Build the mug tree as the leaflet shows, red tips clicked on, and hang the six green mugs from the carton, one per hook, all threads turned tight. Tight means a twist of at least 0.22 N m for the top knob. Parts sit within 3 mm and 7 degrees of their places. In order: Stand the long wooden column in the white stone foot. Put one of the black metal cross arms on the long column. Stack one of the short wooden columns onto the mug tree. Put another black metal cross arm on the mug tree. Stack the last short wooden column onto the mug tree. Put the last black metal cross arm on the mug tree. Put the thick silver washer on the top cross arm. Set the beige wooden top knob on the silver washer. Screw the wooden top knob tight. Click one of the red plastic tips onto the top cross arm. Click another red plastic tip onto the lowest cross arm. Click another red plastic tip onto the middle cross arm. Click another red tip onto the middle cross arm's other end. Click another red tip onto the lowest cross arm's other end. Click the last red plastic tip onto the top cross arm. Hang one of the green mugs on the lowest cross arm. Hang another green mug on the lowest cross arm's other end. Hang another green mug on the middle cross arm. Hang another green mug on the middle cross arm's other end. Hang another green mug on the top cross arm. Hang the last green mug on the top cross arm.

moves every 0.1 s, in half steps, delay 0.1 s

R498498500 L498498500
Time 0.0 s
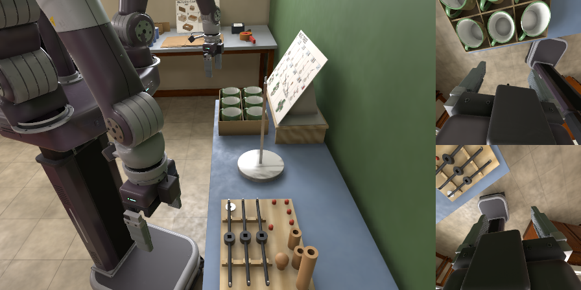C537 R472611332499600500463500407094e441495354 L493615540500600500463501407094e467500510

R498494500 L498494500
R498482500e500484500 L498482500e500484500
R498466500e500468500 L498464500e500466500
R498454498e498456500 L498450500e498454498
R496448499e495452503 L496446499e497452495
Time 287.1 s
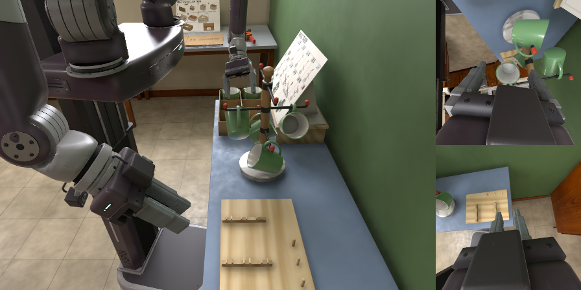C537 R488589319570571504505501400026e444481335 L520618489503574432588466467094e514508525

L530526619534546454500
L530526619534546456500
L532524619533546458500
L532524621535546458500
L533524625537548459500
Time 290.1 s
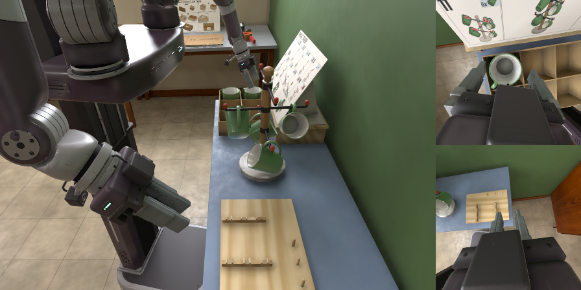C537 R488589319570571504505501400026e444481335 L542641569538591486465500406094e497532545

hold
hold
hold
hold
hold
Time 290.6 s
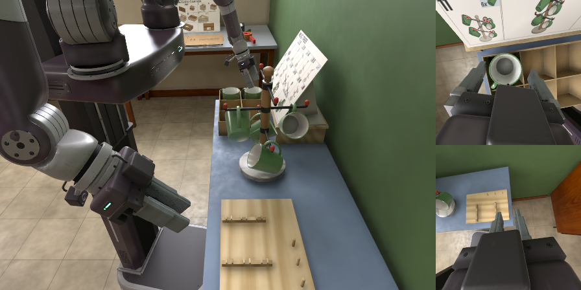C537 R488589319570571504505501400026e444481335 L542641569538591486465500406094e497532545

hold
hold
L500514502500502498500
L502532502500504498500
L502544502500504500500
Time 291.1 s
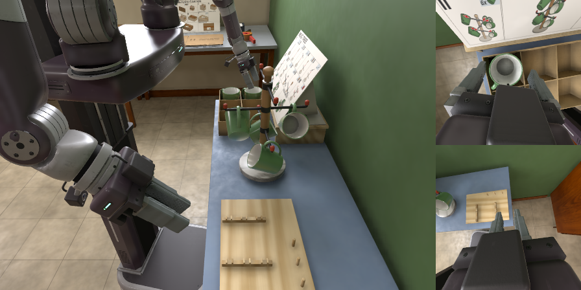C537 R488589319570571504505501400026e444481335 L542643569538591485464500407094e497533545

L502546500
L500538500
L500526500
L500512500
L498502498502500498466
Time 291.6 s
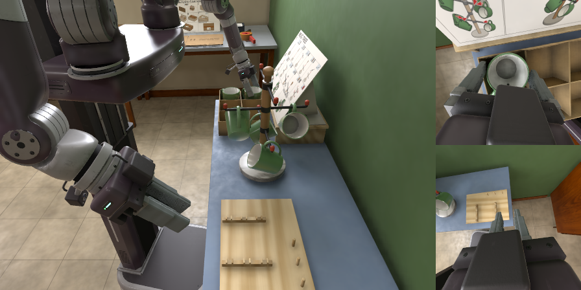C537 R488589319570571504505501400026e444481335 L543653569538591485463500407094e497544545

hold
L498498500500500500500
hold
hold
hold
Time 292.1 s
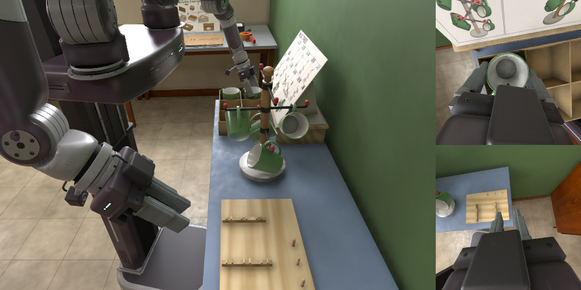C537 R488589319570571504505501400026e444481335 L543653569538591485463500407086e497545544

L500474500
L500446500
L500420502
L498410500
L501412494500504500500
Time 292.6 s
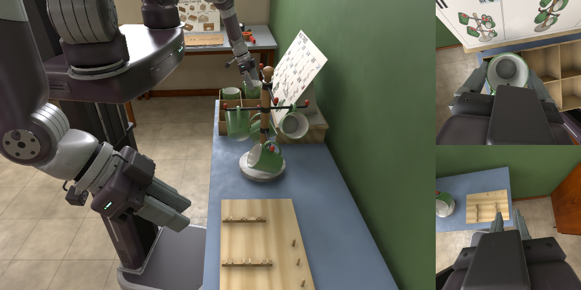C537 R488589319570571504505500400026e444481335 L542642569538591486463501407086e497535545

L503416484500508500500
L509426459498520500500
L517430430496532499500
L524436405496540499500
L527438391494542499500
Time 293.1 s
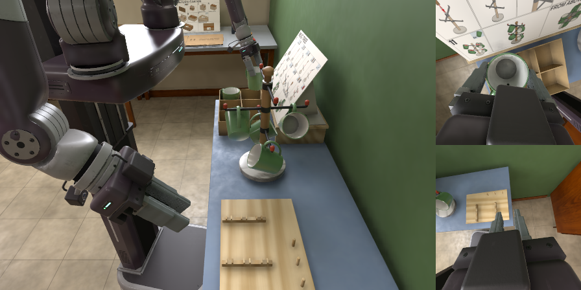C537 R488589319570571504505500400026e444481335 L545623559535591479448500414086e499515541

L527440383492542498500
L525440381493540496500
Re500500502 L525444381495538497500e528448445
L525446381495538497500e526454442
L525446383495538495500e523458439
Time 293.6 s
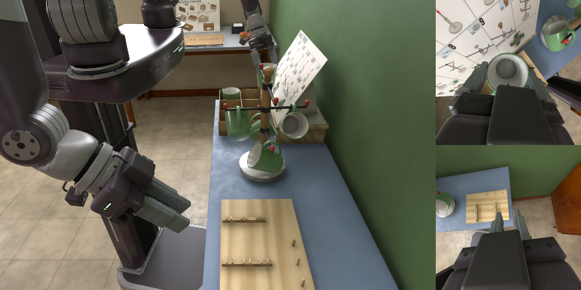C537 R488589319570571504505501400026e444481335 L552608528526590464422498438086e506501527

Re500500498 L524446378495538495500e519460437
L523446380495536493500
L521448380495536493500
L519448381495534493500
L517450381496534491500
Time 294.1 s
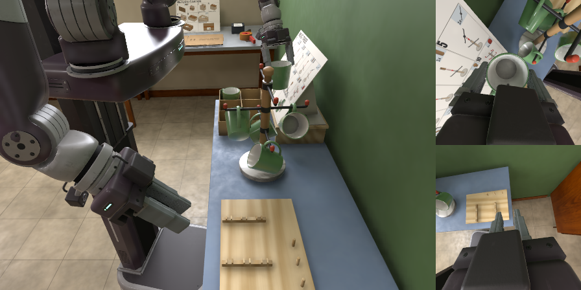C537 R488589319570571504505501400026e444481335 L559595497517587455406501467086e511490509

L515450379496534489500
L515452379498536489500
L511454378498534489500
L507456377496534489500
L503458378496534489500
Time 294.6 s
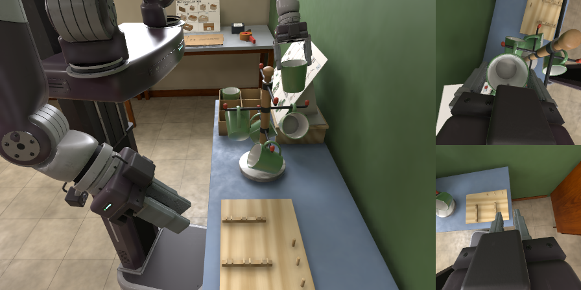C537 R488589319570571504505501400026e444481335 L563584464510586449400509497086e512484492

L499462377499534487500
L491468378499534487500
L484472374499536487500
L475478376499536487500
L467484377501536488500
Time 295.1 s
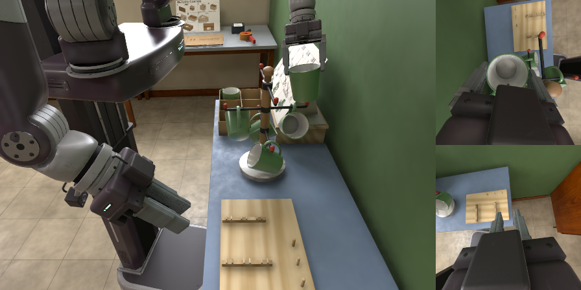C537 R488589319570571504505501400026e444481335 L561577431502585448406519528086e510481475

L453488382500538490500
L441494390502542492500
L422504402507546495500
L408514421513548499500
L397524454518552500500
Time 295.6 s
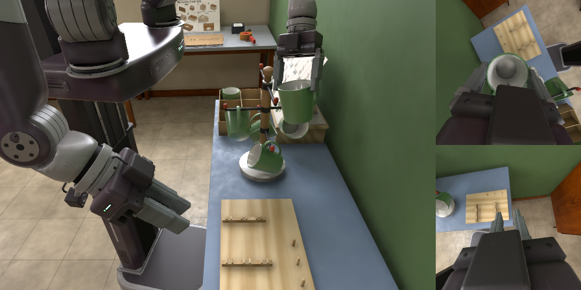C537 R488589319570571504505501400026e444481335 L548576404490587452422523558086e507482458

L394532488526552503500
L417526517526544503500
L443518537520532502500
L468510544512518502500
L487502542504508501500
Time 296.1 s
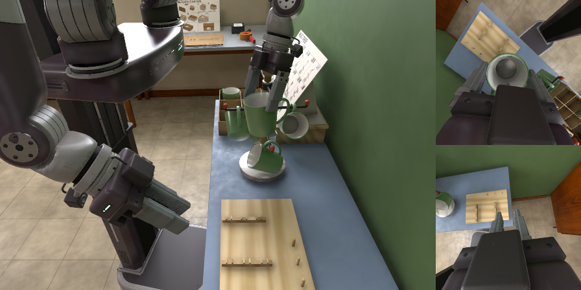C537 R488589319570571504505501400026e444481335 L526584402475594478451507587086e501483448

L499496526
hold
hold
L498498502
L497498505
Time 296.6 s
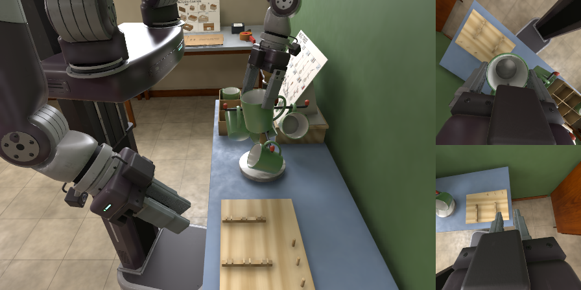C537 R488589319570571504505501400026e444481335 L524584407473595481455505589086e501482449

L495496522502502498500
L494492540504502499500
L493494552503502496500
L493502552501502494500
L494514538502502482500
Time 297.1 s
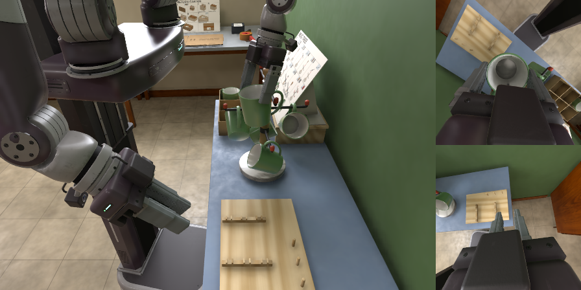C537 R488589319570571504505501400026e444481335 L523584415475595483456504590086e500480453

L497526524503500466500
L496534518504500454500
L496536518502500449500
L499528516503500458500
L500518510500500469500
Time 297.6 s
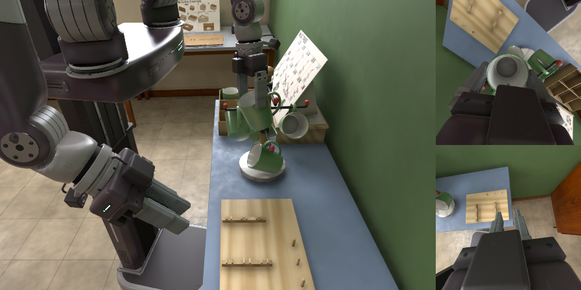C537 R488589319570571504505501400026e444481335 L523593421509598485459517590086e492477454

L501514504499502475500
L501516504499502475500
L503516507501500474500
L507514508501500474500e446554534
Re501500496 L509514508501500474500e470538514
